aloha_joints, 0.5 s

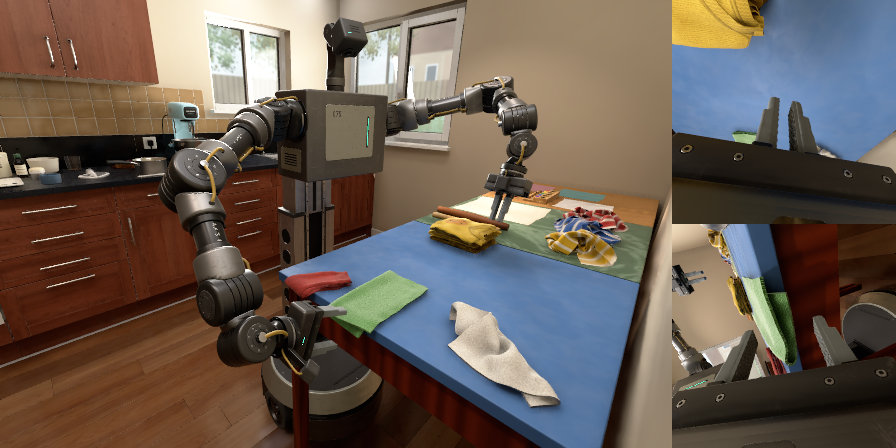R joints 65 55 -113 61 -11 73 -53, 495 -373 845, -2 94 -35, 1 -35 -94, 66. L joints 109 33 -122 97 -51 22 62, 555 202 991, -3 -31 -95, 100 -9 0, 13. Torso joints 764. Base. Camera 905 -738 1266, -71 62 -33, 66 75 2
[1.904, 0.571, -2.128, 1.689, -0.885, 0.391, 1.088, 0.12, 1.142, 0.963, -1.965, 1.066, -0.190, 1.275, -0.929, 0.60, 0.764, 0.000, 0.000, 0.000]

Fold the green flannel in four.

[1.905, 0.571, -2.128, 1.690, -0.886, 0.390, 1.089, 0.12, 1.039, 0.945, -1.837, 1.091, -0.153, 1.275, -0.893, 0.60, 0.764, 0.000, 0.000, 0.000]
